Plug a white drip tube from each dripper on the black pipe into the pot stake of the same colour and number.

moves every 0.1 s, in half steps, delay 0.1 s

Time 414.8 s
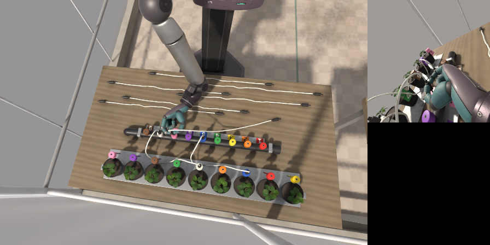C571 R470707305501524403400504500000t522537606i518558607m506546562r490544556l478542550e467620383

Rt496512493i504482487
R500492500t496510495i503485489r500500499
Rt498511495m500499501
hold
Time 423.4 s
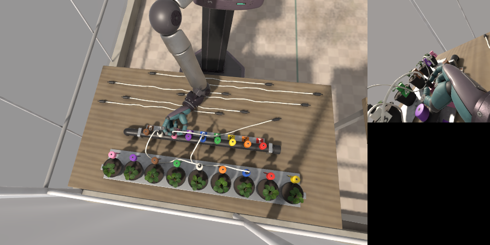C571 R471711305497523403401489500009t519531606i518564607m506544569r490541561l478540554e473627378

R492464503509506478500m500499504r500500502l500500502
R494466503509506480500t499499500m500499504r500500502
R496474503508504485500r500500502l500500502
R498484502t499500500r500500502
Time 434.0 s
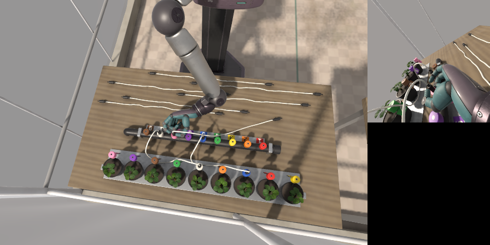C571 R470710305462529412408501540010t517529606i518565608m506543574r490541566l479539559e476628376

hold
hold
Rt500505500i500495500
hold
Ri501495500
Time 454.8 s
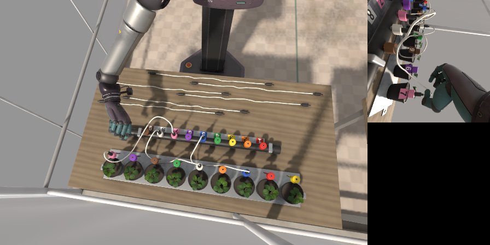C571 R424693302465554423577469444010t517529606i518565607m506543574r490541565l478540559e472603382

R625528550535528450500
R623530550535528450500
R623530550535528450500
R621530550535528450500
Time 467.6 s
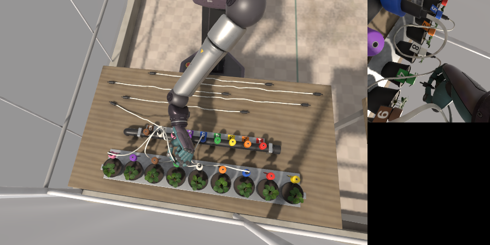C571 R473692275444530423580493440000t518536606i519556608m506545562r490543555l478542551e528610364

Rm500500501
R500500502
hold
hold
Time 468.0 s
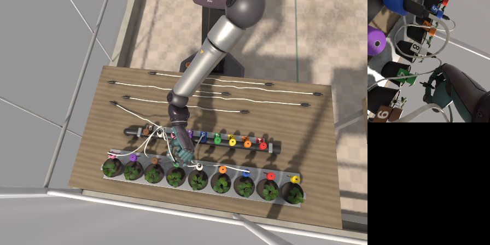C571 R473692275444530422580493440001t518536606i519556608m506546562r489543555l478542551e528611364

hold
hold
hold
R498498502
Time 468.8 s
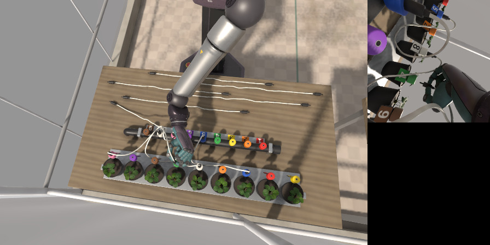C571 R473692275444530422580493440001t518536606i519556608m506546563r489543555l478542551e527611364

hold
hold
hold
hold
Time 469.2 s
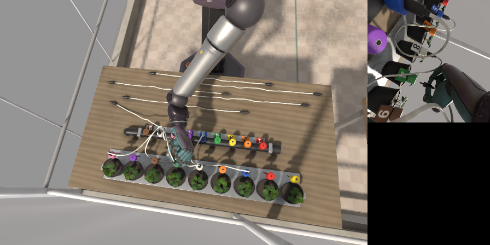C571 R473692275444530422580493440001t518536606i519556608m506546563r489543555l478542551e527611364

hold
R500506502502500498500
R502510502504500497500
R502514502505500495500
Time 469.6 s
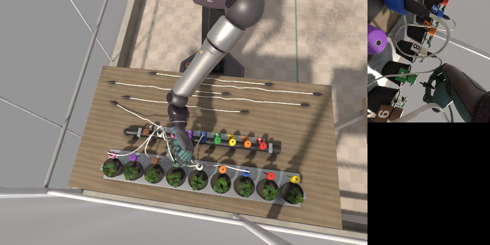C571 R473693275444530423580493440001t518536606i519556608m506546563r489543555l478542551e527611364

R502512502
R500510502
R500510502
R498508502
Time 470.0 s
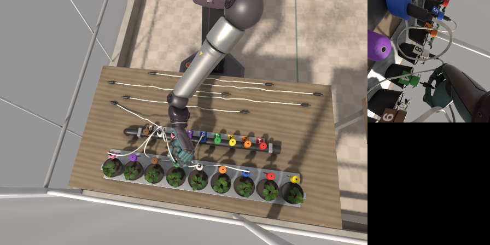C571 R473696275445533423580493440001t518536606i519556608m506546563r489543555l478542551e527612364

R498508502
R500510502t502517490i503483489r500500501
R500512502t503520488i504480487
R498512502t504523485i505478484
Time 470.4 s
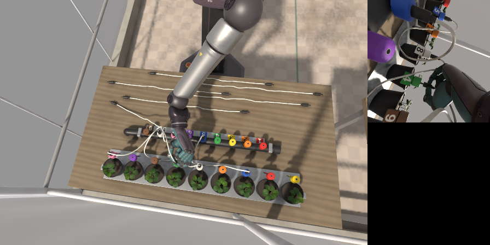C571 R474697275445533423580492440000t516536606i519556608m506546563r489543556l478542551e527613363

Rt505525482i505476481
Rt506528479i506474478
Rt507530476i507472475
Rt507530477
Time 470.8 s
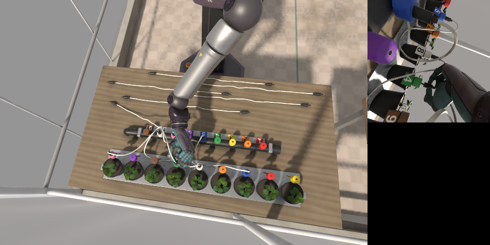C571 R474697275445533423580492440000t515536606i519557608m506546563r490543556l478542551e526613363

hold
R499508504498500498500
R499510506493500497500
R497518507491500493500
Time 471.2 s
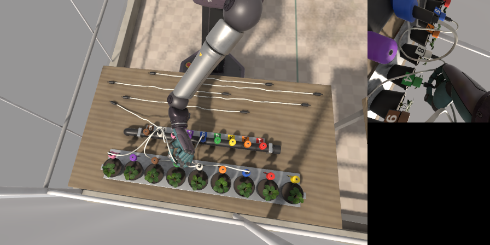C571 R473697275445533423580492440000t515537606i519557608m506546563r490543556l478542551e526614363

R497526507493498491500
R495530505494488491500
R495532507494474491500
R493532507497462492500
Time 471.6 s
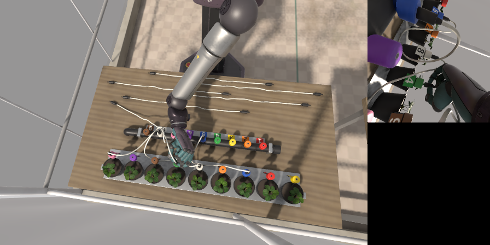C571 R474698275452531418582484446000t512539605i518558608m506546563r490543556l478542551e522617363

R491532507499456494500
R491530507502454498500
R491530507502456500500
R493530509502468500500
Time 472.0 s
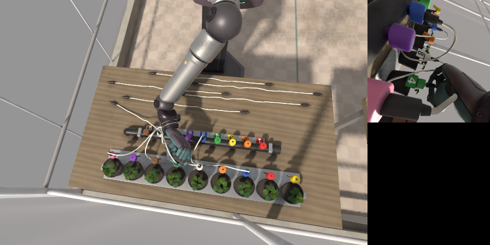C571 R474699274473530409592480466000t509540604i518559608m506546563r490543556l478542551e512625363

hold
hold
Rt513525480
hold
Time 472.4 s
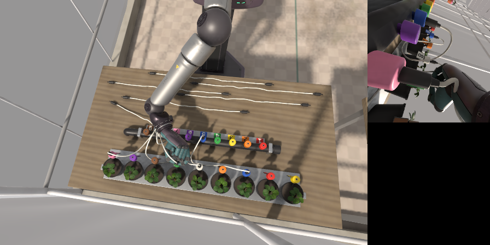C571 R474700274483530406595480476000t508541603i518559608m506546563r490543556l478542551e509627363

R495524507
R497514505
R499504504
R498502502
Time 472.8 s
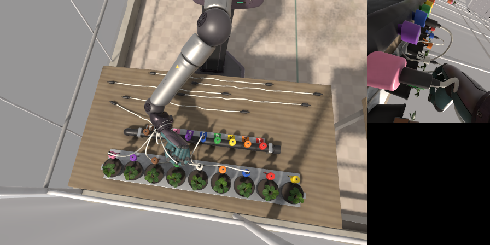C571 R474700274483531406595480476000t508541603i519559608m506546563r490543556l478542551e509627363

hold
R496504503500500502500
hold
hold
R499506504500510502500
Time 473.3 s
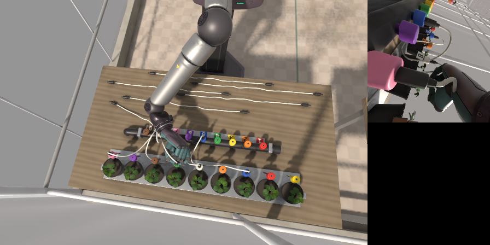C571 R474700274483531407595480476000t509541604i519559608m506546563r490543556l478542551e510626363

R499506504500520502500
R499506504500530502500e538480496
R498506502500534502500
R499506504500534500500
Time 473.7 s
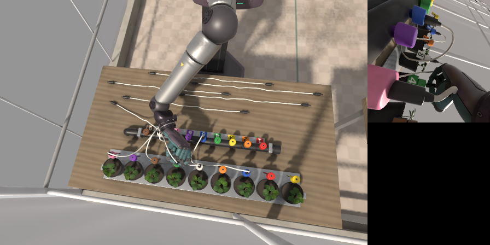C571 R474700274467531411590481461000t509541604i519559607m506546563r490543556l478542551e515623363

R499506504500532500500
R499506504500522500500
hold
hold
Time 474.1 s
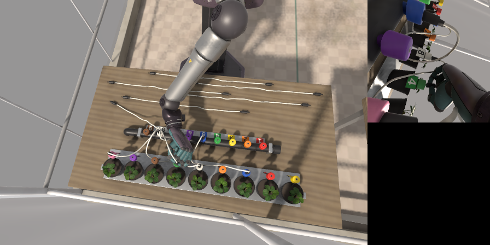C571 R474699274457531415585480451000t509541604i519559607m506546563r490543556l478542551e519619363

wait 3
R497502505
R497500505t513525480i507470477m500499500
Rt512518487i505476484m500499503r500499502l501499502
Rt508504498i501492495m500499506r500499503l501499503
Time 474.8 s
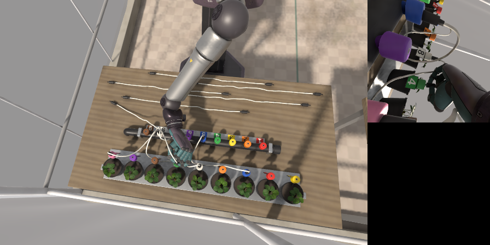C571 R474699274457531415584480450000t509540604i519558608m506545563r490543556l478542551e519619363

Rt506491503i499504500m500499510r500498508l501497507
Rt507490503i499507500m500499508l500499504
Rt507490503i499507500m500500506
Rt504495500m500500502r500499503l500500502
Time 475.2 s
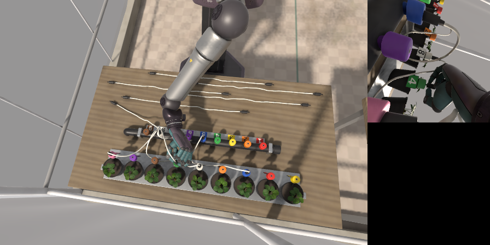C571 R473700275457531415584481450009t517530607i518564608m507544573r490541564l478540557e519619363

R500496502t501499499i500501500m500500501r500500502
Rt499501499r500500501
R500490500501498504500i500499500l501500501
R502484500501496508500
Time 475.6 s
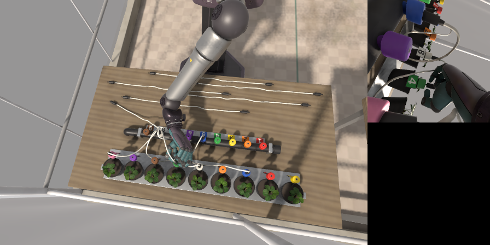C571 R473699275457531415585481450010t518529606i518565608m507544574r490541566l478540559e519619363

R502476500502494512500
R504472499502492514500
R502472500502494512500
R502476500502494510500
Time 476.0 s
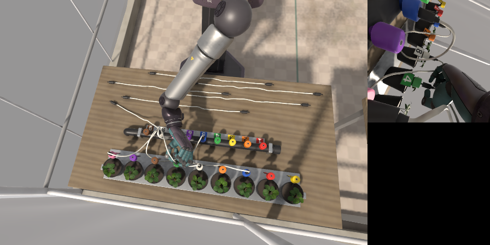C571 R474695274458529414588488453010t518529606i518565608m507544574r490541566l479540559e521616363

R500486500
hold
hold
hold
R498494502
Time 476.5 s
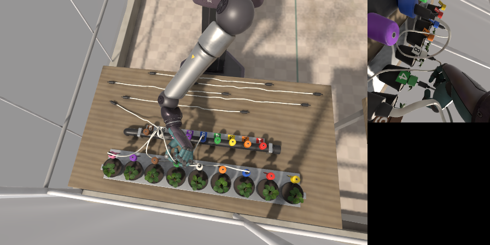C571 R474693274459528413589491455010t518529606i518565608m507544574r490541566l479540559e522615363

R496492503t500505500i501495500
hold
Ri501495500
Rt500502500i500495500
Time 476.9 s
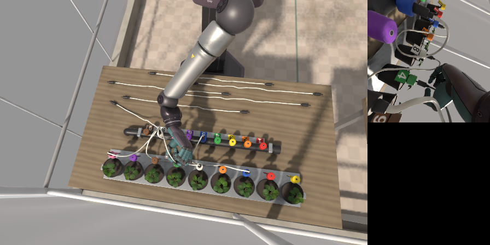C571 R474693274459528413589491455003t518533606i519560608m507544574r490541566l479540559e522615363

Ri500495500
Rt500502500i500495500
Rt500503500i501495500
Rt500503500i501495500
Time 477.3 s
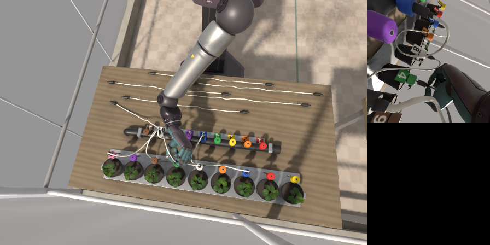C571 R474693274459528413589491455000t518536607i519554608m507544574r490541566l479540559e522615363

Rt500499500i500499500
Rt501504497i501496497m500500499r500500499
Rt501509495i501492495m500500497r500500497l500500498
Rt501512494i502489493
